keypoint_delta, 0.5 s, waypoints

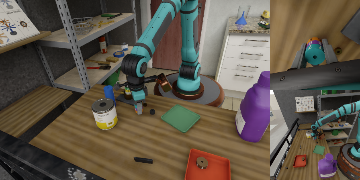R -27 507 578, 0 100 0, -21 0 98, 34. Camera 542, -5 57 82, 100 9 0

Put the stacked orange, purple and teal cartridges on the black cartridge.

R482341547498499509502499490
